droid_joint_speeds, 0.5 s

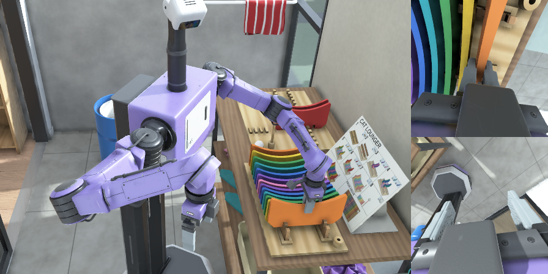R joints 79 101 129 122 -13 -147 85, 329 -429 419, 0 0 -100, 0 -100 0, 94. L joints 65 22 105 80 -78 -111 122, 541 74 139, 0 1 -100, 51 -86 -1, 15. Torso joints 831. Base. Camera 619 -1103 1244, -31 75 -59, 91 41 4

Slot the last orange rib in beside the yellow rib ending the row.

[0.00, 0.00, 0.00, 0.00, 0.00, 0.00, 0.00, 0.00, -0.01, 0.02, -0.01, 0.02, -0.02, 0.02, -0.01, 0.93, 0.000, 0.000, 0.000, 0.000]
